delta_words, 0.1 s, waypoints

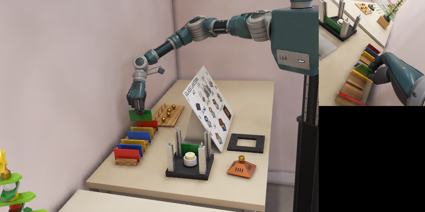R -132 574 1418, 0 100 0, -25 -1 -97, 2, tips 15 38 124, 24 55 125, 7 55 125, -10 42 56, -22 41 51. Base. Camera 714, -3 36 93, 100 9 0

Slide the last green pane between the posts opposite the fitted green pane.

R left 2 up 26 near 25 tipaway 0 close 2t501509497i499495498m500495498r500500500l501499501 B500500500
